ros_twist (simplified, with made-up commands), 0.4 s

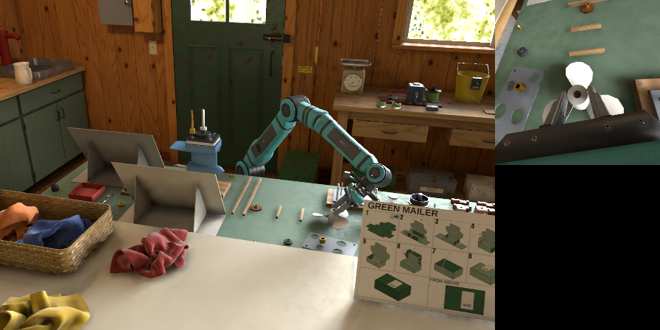R 711 508 60, 13 -67 -73, -98 -18 0, 39. Base. Camera 2324 491 967, -89 -20 -41, -23 97 2

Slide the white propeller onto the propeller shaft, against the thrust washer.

twist: {linear: {x: -0.029, y: -0.093, z: 0.110}, angular: {x: -0.03, y: 0.09, z: -0.06}}
gripper: {position: 0.031}
cmd_vel: {linear: {x: 0.000, y: 0.000}, angular: {z: 0.000}}
